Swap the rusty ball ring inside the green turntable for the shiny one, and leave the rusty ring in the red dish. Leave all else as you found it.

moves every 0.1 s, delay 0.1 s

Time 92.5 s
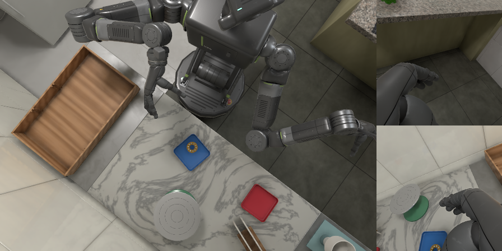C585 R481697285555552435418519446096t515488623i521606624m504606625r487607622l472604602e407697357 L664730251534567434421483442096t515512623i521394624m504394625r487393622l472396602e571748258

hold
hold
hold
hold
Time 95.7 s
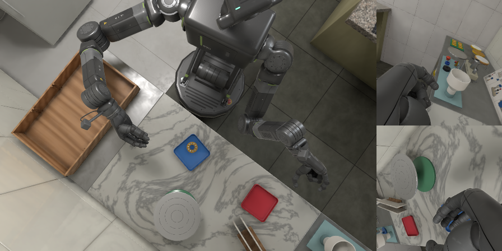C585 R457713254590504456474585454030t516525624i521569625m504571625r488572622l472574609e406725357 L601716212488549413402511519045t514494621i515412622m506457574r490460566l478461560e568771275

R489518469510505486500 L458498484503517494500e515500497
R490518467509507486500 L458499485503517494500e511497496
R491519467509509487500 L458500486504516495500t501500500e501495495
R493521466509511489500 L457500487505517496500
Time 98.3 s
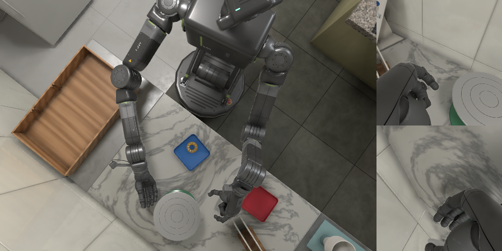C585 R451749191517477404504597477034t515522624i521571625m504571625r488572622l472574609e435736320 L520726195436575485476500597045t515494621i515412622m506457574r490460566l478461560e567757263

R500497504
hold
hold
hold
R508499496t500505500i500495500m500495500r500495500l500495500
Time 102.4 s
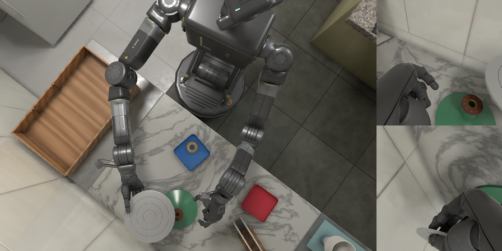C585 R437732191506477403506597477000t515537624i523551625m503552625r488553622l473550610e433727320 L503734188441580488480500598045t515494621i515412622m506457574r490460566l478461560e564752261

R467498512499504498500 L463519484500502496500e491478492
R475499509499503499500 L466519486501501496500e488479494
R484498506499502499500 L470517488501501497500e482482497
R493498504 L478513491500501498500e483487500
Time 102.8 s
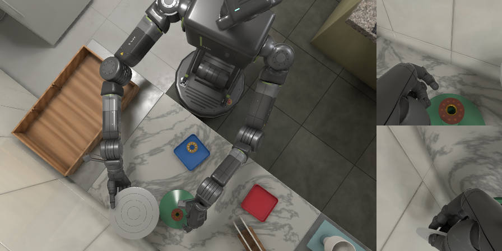C585 R424733195501476403506597476000t515537624i523551625m503552625r488553622l473550610e427727324 L488743182446584491482500598045t515494621i515412622m506457574r490460566l478461560e561744259

L486508494499501498500
L494502498
Rm502491495
hold
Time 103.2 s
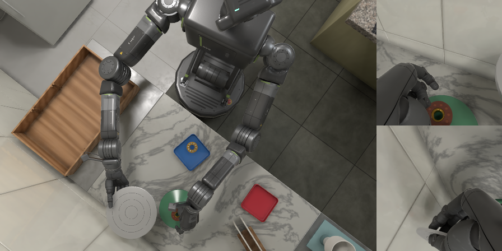C585 R423733195500476403506597476000t515537624i523551625m503552625r488553622l473550610e427728325 L483746179448585491484500599045t515494621i515412622m506457574r490460566l478461560e556740259

hold
L501509501t500498498i500503496
L502518501t500494491i500505492
L502520501i500504492
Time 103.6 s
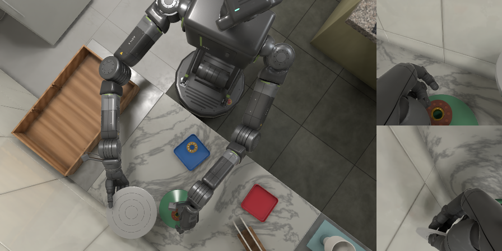C585 R423733195500476403506597476000t516537624i523551625m505552625r488553622l473550610e427728325 L483749179448585491484500599042t515493620i515415620m506457574r490460566l478461560e556741259

L501514501t500496492i500504492
L501507502t501495493i501504493
L501502502t501495495i501505495
Lt501496496i501505497
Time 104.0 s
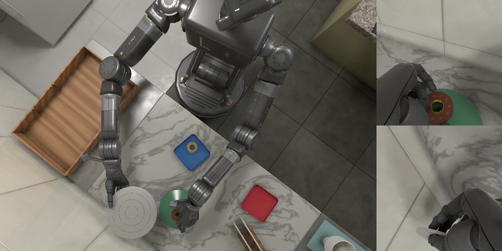C585 R423733195500476403506597476000t516537624i523551625m505552625r488553622l473550610e427728325 L483755179448585491484500599032t516486609i516421609m506457574r490460566l478461560e557745260

Rt505531486r501493496l502497498 L501498501501500500500t501496498
Lt500495500i500505499m500500499l500500499
Lt500488499i501512497m500500497r500500497l501500497
Rr501495497l501499499 Lt501483496i503517494
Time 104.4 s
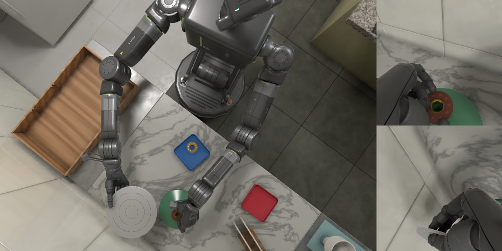C585 R423733195500476403506597476000t516537624i523551625m505552624r488552622l474550609e427728325 L483755179448585492484499599028t516483607i516423608m506457573r490460565l478461559e557744260

Lt501483496m500500497r500500497l501499497
L500498501t502481493i503518493m500500497r500500497l501499497
L500496501m500500497
L501495501m500500497r500500497l500500498
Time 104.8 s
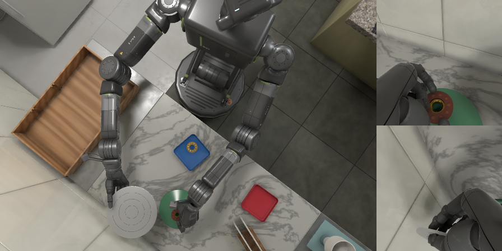C585 R423733195500476403506597476000t516537624i523551625m506552625r488553621l474551609e427728325 L483754179448585492484499599027t517482608i516424608m506457569r490460561l479460555e556744260

L501494501m501500497r500499497l500500498
L501492501
L501490501t499482494m500500497r500499498l500499498
L501490502
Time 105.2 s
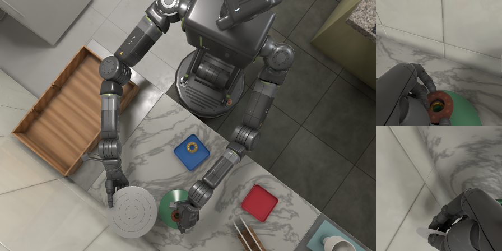C585 R423733195500476403506597476000t516537624i523551625m506552625r488553621l474551609e427728325 L483752179448585492484500599027t518482608i516423608m507456566r490459558l479460553e556743260

L501489502m500499498r499499498
hold
Rt505532485r500495497l501498499 L500496501m500499499r500499499l500499499
hold
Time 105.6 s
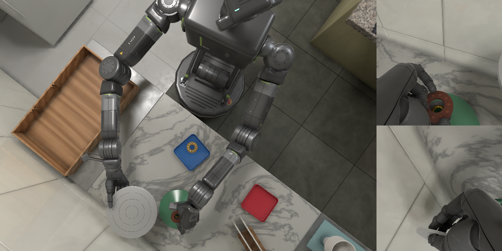C585 R423733195500476403506597476000t516537624i523551625m506552625r488553621l474551609e427728325 L483749179448585492484499599027t517482608i516423608m507456563r490458556l478459551e556742259

hold
L512497503499499501500
L524495504499498502500
L537495504499496503500
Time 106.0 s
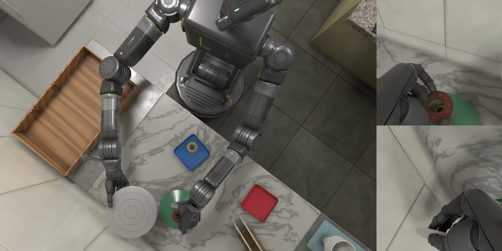C585 R423733195500476403506597476000t516537624i523551625m506553625r487554621l474552609e427728325 L486749180447584491483500598027t517482608i516423608m506455563r490458556l478458551e557743259

L545496505499495504500
L551497506499493504500
L552498507499493503500
L552499507498493503500e538517506
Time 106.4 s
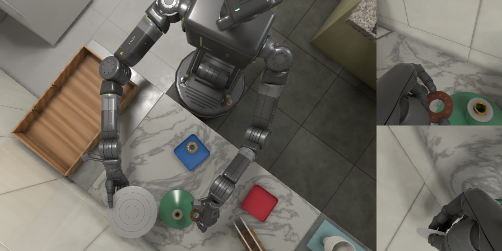C585 R423733195501476403506597476000t516537624i523551625m506553625r487554621l474552609e427728325 L505747181444581484474501597027t517482608i516423608m506455563r490458556l478458551e570752260

L552500506498492503500e538515508
L552502505499492502500e535513509
L551503505499492501500e533512510
L551505505499492500500e532510511
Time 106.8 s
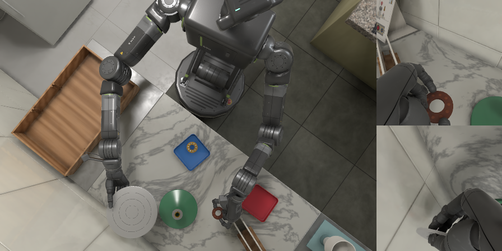C585 R423733195500476403506597476000t516537624i523551625m506553625r487554621l474552609e427728325 L528748183443579476463502593027t517482608i516423608m506455563r490458556l478458551e587759263

L550506505500491499500e531508512
Rt506532485m499490495r501495498l500498499 L550508505500491498500
L549511505500492497500
L547515504501492496500t499482494r499499499
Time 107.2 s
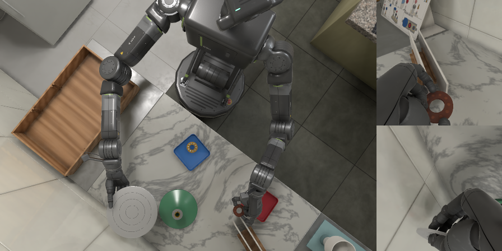C585 R423733195500476403506597476000t516537624i523551625m504553625r488554621l474552609e427728325 L549752184448579468451503587027t517482608i516423608m506455563r490458556l478458551e601763269

L545519503502492496500
L542525502502492496500
L536529502502493496500
L526530502502495496500
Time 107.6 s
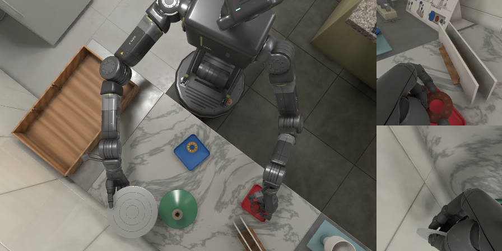C585 R423733195500476403506597476000t516537624i523551625m503553625r488554621l473552609e427728325 L569762184456583465442504581028t516482608i516423608m506455563r490457556l478458551e612766276

Rt507532485m501489494r501496498 L517528502501497497500
L508522502500498499500e506505509
L503515502
L501509501
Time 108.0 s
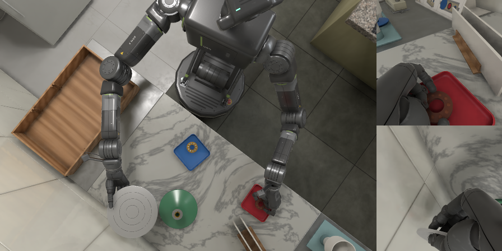C585 R423733195500476403506597476000t516537624i523551625m502553625r488554621l473552609e427728325 L575773184460584464439505579028t516482608i516423608m506455563r490457556l478458551e617769282

L500505502
hold
Rm503488494r500497499l501499500 L499499501
hold
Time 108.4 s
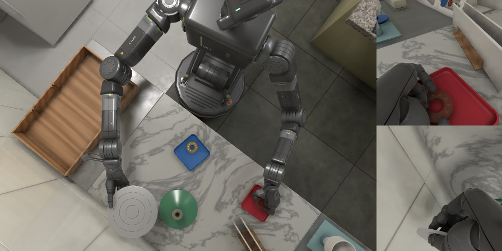C585 R423733195500476403506597476000t516537624i523551625m503553625r488554621l473552609e427728325 L576776184460584464438505579027t516482608i516423608m506455563r490457556l478458551e617770283

hold
L500498502t500486496i503515495
L500497502t500495499i501505499
L500495501t500501500i500499500
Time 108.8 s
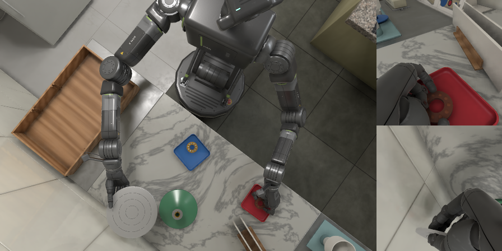C585 R423733195500476403506597476000t517537624i523551625m508553625r488555622l474553610e427728325 L576776184460585464439505579028t516482608i517423608m506455563r490457556l478458551e617770283

L498493502t500501500
L493489507500501500500t499502501i499497501
L485485514499502501500t500503502i499497502
L475484523499504502500t499506505i499495506m500501505r500501502l500501501
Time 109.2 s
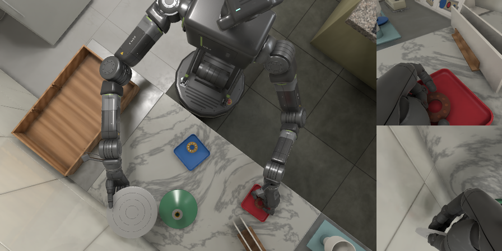C585 R423733195500476403506597476000t517537624i523551625m508553625r488555622l474553610e427728325 L574773186460584464439505579030t515483608i516421609m506455563r490457556l478458551e617770283

L466485530498507503500t500505504m500500506r500502506l501502505
L462487534498509504500m500500506r500502505l500502504
L460490535498510505500t500501502m500500506r501502504l501501506e494508506
L460492535499511504500m500501505r500501505
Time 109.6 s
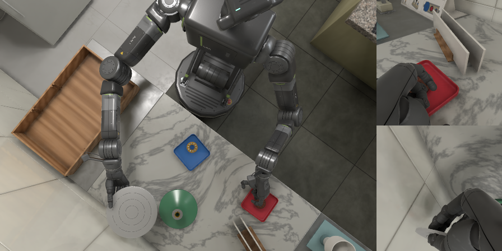C585 R423733195500476403506597476000t517537624i523551625m508553625r488555622l474553610e427728325 L559767199452581467448504585038t515489612i515417614m506456569r490459561l478460555e615773284

L459494535499512503500l501501504
L459495535500512502500m500500502l500500502
L459496535500511502500r500500502l500500501
L459497535501511501500t500500499
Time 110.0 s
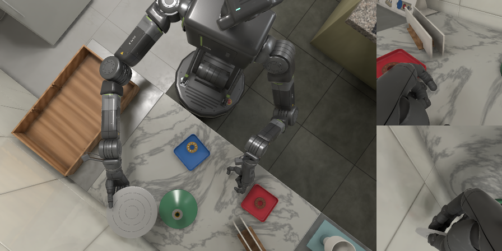C585 R423733195500476403506597476000t517537624i523551625m508553625r488555622l474553610e427728325 L541765214444579475462503593037t515489614i515417614m506456574r490460565l479461559e611776286

L459498535502512499500e482503494
L458498534502512497500e480501491
Rt507532485m497488493r501495498l500497499 L458500534502512496500e475501491
L457501535502512495500e471501491
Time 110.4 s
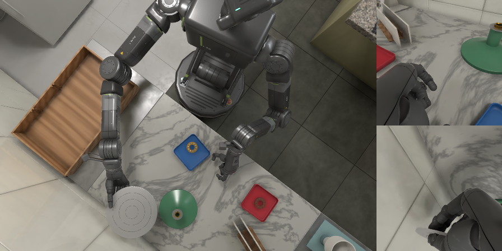C585 R423733195500476403506597476000t517537624i523551625m507553625r488555622l474553610e427728325 L523765229443581486478502598037t515489613i515417614m506456574r490460566l479461559e603778285

L458502534502512493500
L460503532501511492500
L464505530501510492500
L473507523501508494500
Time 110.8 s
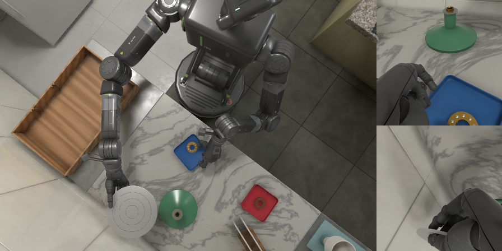C585 R423733195500476403506597476000t516537624i523551625m502553625r489554621l474552609e427728325 L506767243450587497495501600037t515489613i515417614m506456574r490460566l479461559e589778281

L483507515501505497500
L493504507500503499500
hold
L501499501500500500500
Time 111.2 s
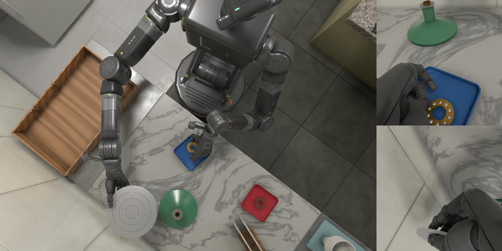C585 R423733195500476403506597476000t516537624i523551625m502553625r489554621l474552609e427728325 L500770249454589501502500600037t515489613i515417614m506456574r490460566l479461559e582779281

hold
hold
L501504500
Rm503486493r500497499l499498499 L502510499500500499500
L502511500
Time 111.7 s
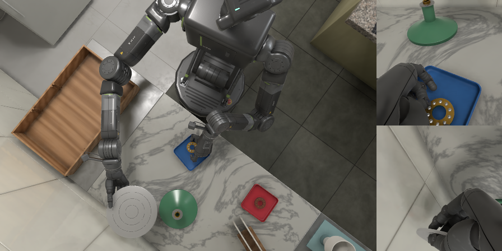C585 R423733195500476403506597476000t516537624i523551625m502553625r489554621l474552609e427728325 L500771248454589501502500600037t515489613i515417614m506456574r490460566l479461559e583779281

L501508501
L501504501
hold
hold
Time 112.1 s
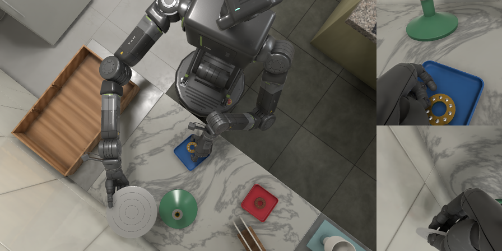C585 R423733196500476403506597476000t517537624i523551625m504553625r488554621l473552609e427728325 L500775248455589501502500600037t515489613i515417614m506456574r490460566l479461559e585780283

L500501501t500498496i500503496
L500502501t501495494i501505493
L500503501t501495495i501505495
L500502501t501496497i501504497
L500501501t501495499i501504500
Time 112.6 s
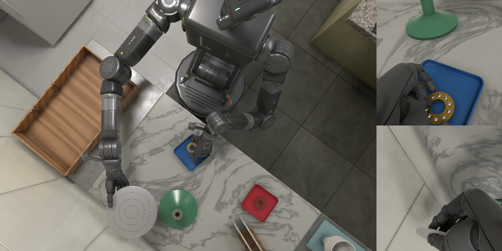C585 R423733195500476403506597476000t517537624i523551625m504553625r488554621l473552609e427728325 L500776248455589501502500600031t516485608i516422608m506456574r490460566l479461559e585780283

Lt500499500i500501500
L500500501t499497500i500503499m500500498r500499498l500500498
Lt499494499i500506498m500500497r500500497l501500497
L500497501m500500497r500500497
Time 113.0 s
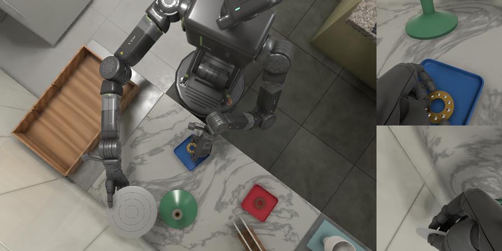C585 R423733195500476403506597476000t517537624i523551625m504553625r488554621l473552609e427728325 L500776248455589501502500600029t516483607i516423608m506456574r490460566l478461559e585781284

L501494501t500492498i501507498m500500497r500500497l501499497
L501490501m500500497r500500497e498495493
Rt506532485m501486492l500498499 L500487501m500500497r500500497l500500498
L500486501m500500497r500500497l500500498
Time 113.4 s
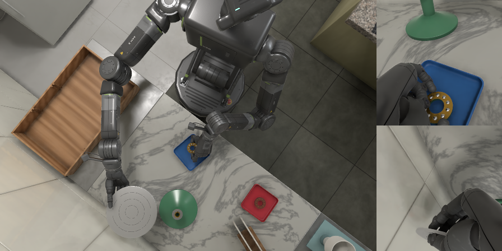C585 R423733195500476403506597476000t517537624i523551625m504553625r488554621l473552609e427728325 L500775248455589501502500600027t516482607i516423607m506456570r490460562l479460555e584780282

L500487501
Rm504485491l500499500 L501491501m500500497r500499497l500499498
hold
Lm500500497l500499498
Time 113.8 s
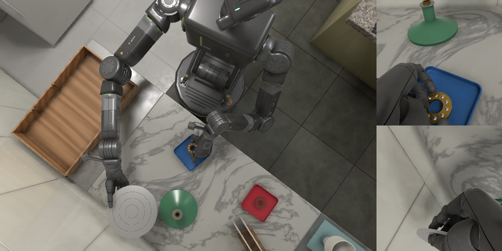C585 R423733195500476403506597476000t516537624i523551625m502553625r488553621l473552609e427728325 L500770248455589501502500600027t516482607i516423607m506456566r490460559l479460553e582778280

hold
Lm500499498r500499499l500499499
hold
L499496497500500501500
Rt506532485m503484490 L498492489i501508498r499499499
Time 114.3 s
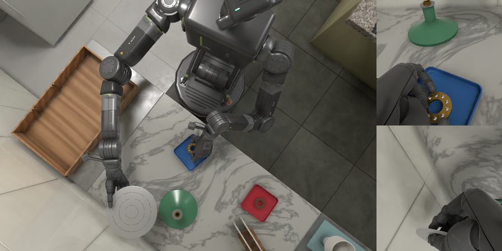C585 R423733195500476403506597476000t516537624i523551625m502553625r488554621l473552609e427728325 L500770248455589501502500600028t516482607i516423607m506455563r490458557l478458551e582778280

L496487478499499503500
L495483468498498505500
L494480461498497506500
L493479458498497507500
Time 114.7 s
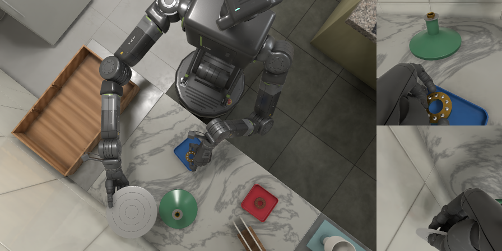C585 R423733195500476403506597476000t517537624i523551625m503553625r488554621l473552609e427728325 L497764237450587499500501600028t516482607i516423607m506455563r490458556l478458551e580775277

L492480457497496507500
L492481457497496507500e491485487
L491482457497496506500e490483486
L491482456496496505500
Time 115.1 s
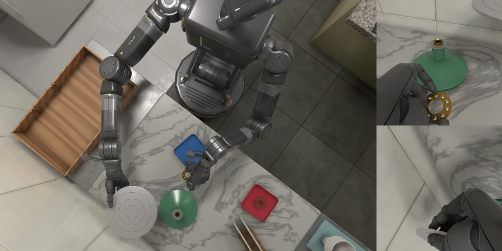C585 R423733195500476403506597476000t517537624i523551625m503553625r488554621l473552609e427728325 L493756217443582494495504600028t516482607i516423608m506455563r490458556l478458551e576770272

L490483456496496504500
L489484456497495503500
L488487456497495502500
L488489456496495501500
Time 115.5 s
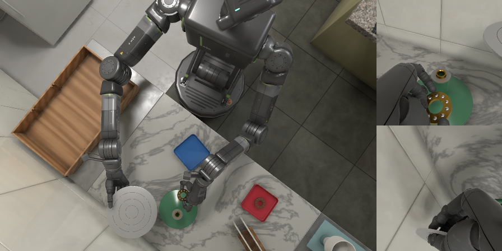C585 R423733195500476403506597476000t517537624i523551625m503553625r488554621l473552609e427728325 L488750198439578487488507599028t516482607i516423608m506455563r490458556l478458551e570762266

L489493461496495500500
L490498469497496500500
L493503479498497500500
L497506489
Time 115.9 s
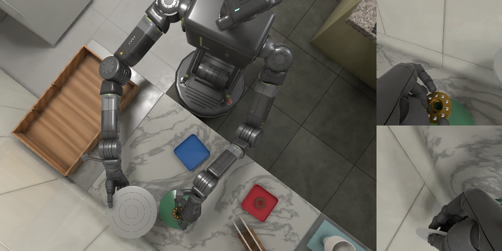C585 R423733195500476403506597476000t517537624i523551625m503553625r488554621l473552609e427728325 L484749182440577481483511598028t516482607i516423608m506455563r490458556l478458551e562753262

L499506496
Rt505532485l499499500
L500499501
hold
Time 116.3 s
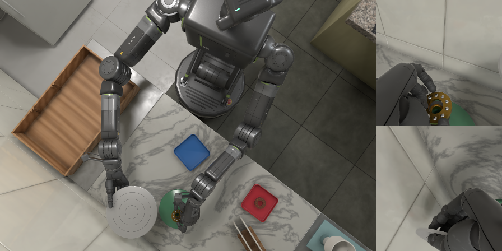C585 R423733195500476403506597476000t516537624i523551625m503553625r488554621l473552609e427728325 L483751179440577480482512598028t516482607i516423608m506455563r490458556l478458551e560752262

hold
L501501502500499499500
L501502503500499498500
L501502502
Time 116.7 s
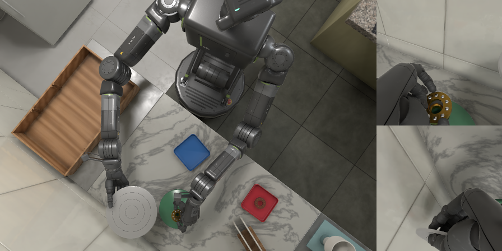C585 R423733195500476403506597476000t516537624i523551625m503553625r488554621l473553609e427728325 L483752179441578479481512597028t516482607i516423608m506455563r490458556l478458551e560752263

L500500501
hold
Rm502485491r500497499l500497499 L498499501
L499499500501500496500
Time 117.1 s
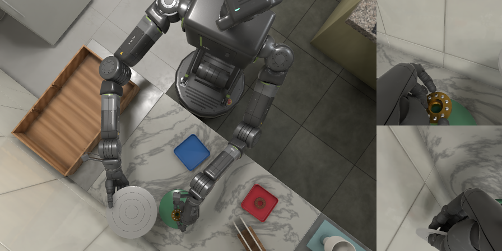C585 R423733195500476403506597476000t516537624i523551625m503553625r488554621l473553609e427728325 L483752179442578479481512597028t516482607i516423608m506455563r490458556l478458551e560752263

L499499501503500492500
L500499501504500490500
L500501501504500489500
L500501501504500489500
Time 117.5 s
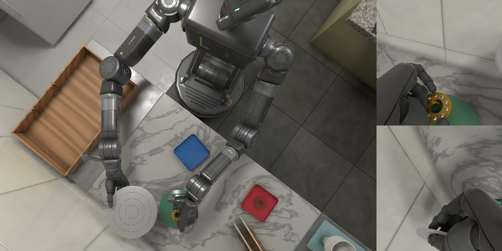C585 R423733195500476403506597476000t516537624i523551625m503553625r488554621l473552609e427728325 L482753179451585483482510598028t516482607i516423608m506455563r490458556l478458551e557748262

L501500502503500490500
L501499502
hold
hold
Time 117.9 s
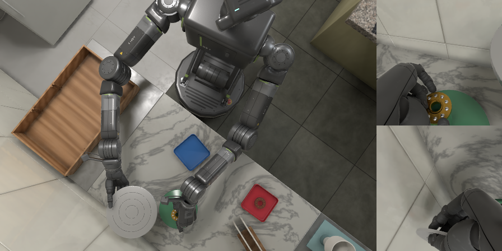C585 R423733195500476403506597476000t516537624i523551625m503553625r488554621l473552609e427728325 L483754180461591486484508598027t516482607i516423608m506455563r490458556l478458551e553742261

L501499501500500500500
Lt500496499i501506498r500499500
Lt500499500i500502500r500499500
Lt500501500i500499500r500501500
Lt499501500i500498500r500501500
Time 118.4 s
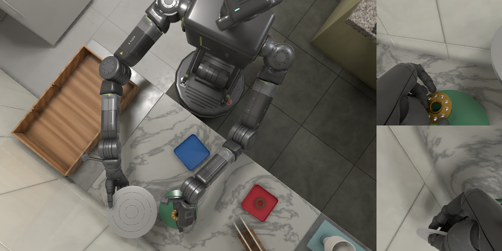C585 R423733195500476403506597476000t516537624i523551625m503553625r488554621l473552609e427728325 L483754180461591486484508598028t516482607i516423608m506455563r490457556l478458551e553742261

Lt499502501i499497502
Lt499503502i499497503
Lt499506506i499496506m500501505r500502502l500500502
Lm500502507r500501506l501502505
Rt504532485 Lm500502508r500500505l501503505
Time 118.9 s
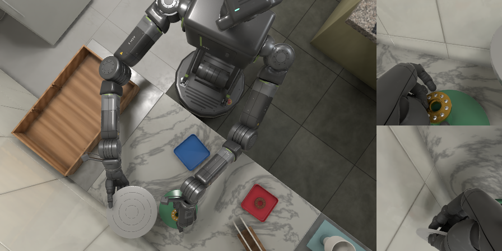C585 R423733195500476403506597476000t516537624i523551625m503553625r488554621l473552609e427728325 L483754180461591486484508598035t515487611i515418613m506456566r490459557l478458552e553742261

Lm500500506r500500503l501502505
Lm500499504r500500502l500500503
Lr500500502l500500502
R503497501 L501497501r500500502l500500502
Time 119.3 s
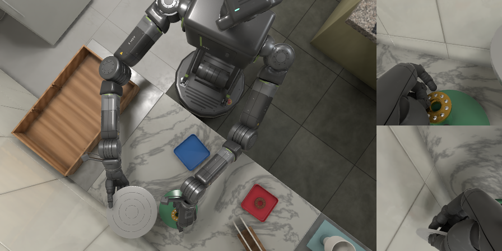C585 R423733195500476403506597476000t516537624i523551625m503553625r488554621l473552609e427728325 L483754180461591486484508598037t515489613i515417614m506456573r490460562l478460558e553742261

R509497499 L501488502m500500501r500500502
R517496497500499498500 L504478503500500501500r500500502
R527495494500497498500 L514471507500500503500r500500502e511495494
R533494492500496499500 L526470511501499506500e522503493
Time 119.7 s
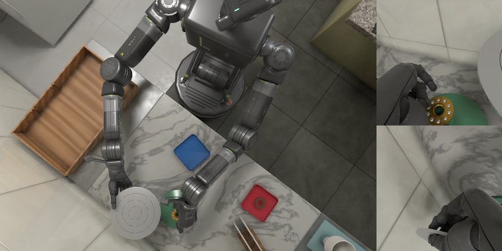C585 R427732194501476403507597476000t516537624i523551625m503553625r488554621l473552609e428727324 L484748180460591486483508598037t515489613i515417614m506456574r490460565l478461559e553740260

R539496491501496499500 L537472516501498508500
R539497491501496498500 L543476518501498510500
R540499490501496498500 L545477520501498511500
R539500490500496498500 L544477520501498511500
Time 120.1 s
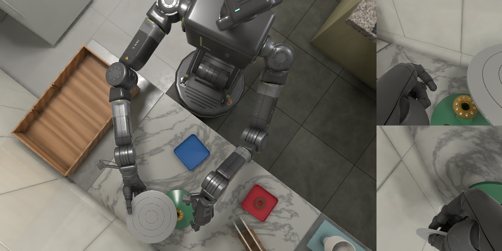C585 R444732189507478403509597479000t516537624i523551625m503553625r488554621l473552609e434726319 L499737186449585485480505598037t515489613i515417614m506456574r490460566l478461559e565745258

R537502491500496498500 L541478519501498510500
R533503493501496498500 L538480518501498509500
R526502495501497498500 L529484514500499507500
R519501497500498499500 L519489509500500504500
